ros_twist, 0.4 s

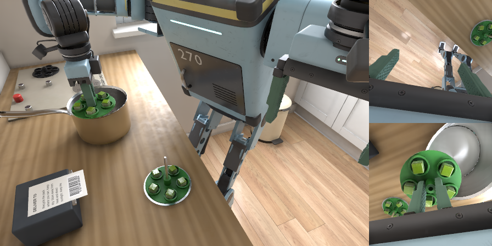R 412 -141 164, 0 0 -100, -58 -82 0, 18. L 343 369 303, 0 0 -100, 0 -100 0, 110. Base. Camera 626 392 506, -57 -52 -64, -67 74 -1

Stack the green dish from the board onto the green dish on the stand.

right_twist: {linear: {x: -0.005, y: 0.240, z: 0.027}, angular: {x: 0.01, y: 0.01, z: 0.40}}
right_gripper: {position: 0.014}
left_twist: {linear: {x: 0.000, y: 0.000, z: 0.000}, angular: {x: 0.00, y: 0.00, z: 0.00}}
left_gripper: {position: 0.110}
cmd_vel: {linear: {x: 0.000, y: 0.000}, angular: {z: 0.000}}
